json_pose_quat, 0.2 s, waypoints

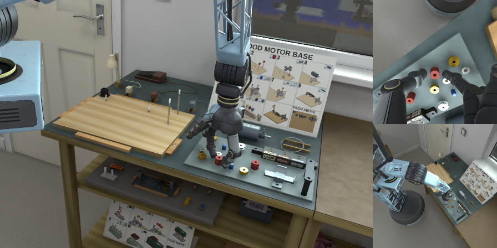R 647 17 27, 0 0 -100, -21 98 0, 35, tips 0 -31 176, 30 125 157, 0 28 178, -30 119 162. Base. Camera 206 -774 615, 33 81 -48, 94 -33 8
{"arm": {"position": [0.647, 0.017, 0.027], "rotation": [0.000, 0.107, -0.994, 0.002], "gripper": 0.035, "thumb": [0.000, -0.031, 0.176], "index": [0.030, 0.125, 0.157], "middle": [0.000, 0.028, 0.178], "ring": [-0.030, 0.119, 0.162]}, "base": [0.000, 0.000, 0.000]}

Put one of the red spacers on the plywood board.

{"arm": {"position": [0.647, 0.017, 0.024], "rotation": [-0.001, 0.108, -0.994, 0.002], "ring": [-0.030, 0.124, 0.156]}}
